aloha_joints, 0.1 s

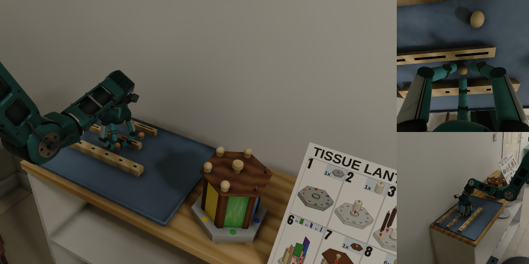R joints 27 15 84 33 -76 123, 486 -140 33, 0 0 -100, -88 -48 0, 29, tips 0 -23 152, 20 12 153, -20 11 153. Torso joints 725. Base. Camera -337 -365 668, 82 -3 -57, 2 -100 8
[0.467, 0.259, 1.467, 0.578, -1.328, 2.143, 0.20, 0.000, -0.023, 0.152, 0.020, 0.012, 0.153, -0.020, 0.011, 0.153, 0.725, 0.000, 0.000, 0.000]

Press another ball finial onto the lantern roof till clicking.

[0.467, 0.258, 1.452, 0.580, -1.313, 2.133, 0.20, 0.000, -0.023, 0.153, 0.020, 0.012, 0.153, -0.020, 0.011, 0.153, 0.725, 0.000, 0.000, 0.000]
